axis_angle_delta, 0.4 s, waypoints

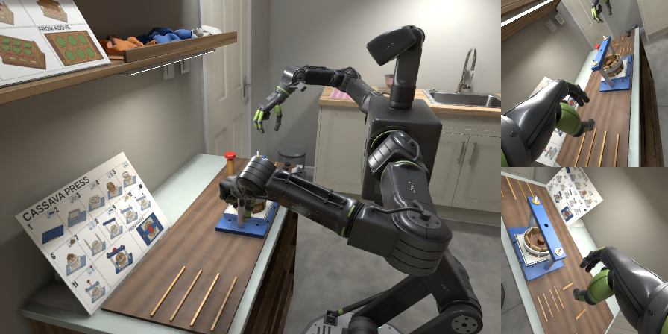R 446 -211 280, 0 1 -100, 82 57 0, 44, tips 15 17 125, 24 76 125, 6 76 125, -10 40 66, -22 39 59. L 391 332 238, 15 -21 -97, -56 79 -26, 35, tips 15 -22 124, 24 -72 125, 6 -72 125, -10 -40 66, -21 -39 60. Base. Camera 164 1076 699, 24 -88 -40, -96 -27 0

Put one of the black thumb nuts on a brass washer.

right position: -1.2 -7.7 -0.1; rotation: 0.00 -0.02 1.00 29.4; gripper: 4.1; thumb: 0.0 0.2 0.0; index: 0.0 -0.2 0.0; middle: 0.0 0.0 0.0; ring: 0.0 0.0 0.0; little: 0.0 0.0 0.0
left position: 0.0 0.1 0.0; rotation: -0.44 -0.90 0.02 0.3; gripper: 3.7; thumb: 0.0 -0.1 0.0; index: 0.0 -0.1 0.0; ring: 0.0 0.0 0.0; little: 0.1 0.0 -0.1
base: 0.0 0.0 0.0
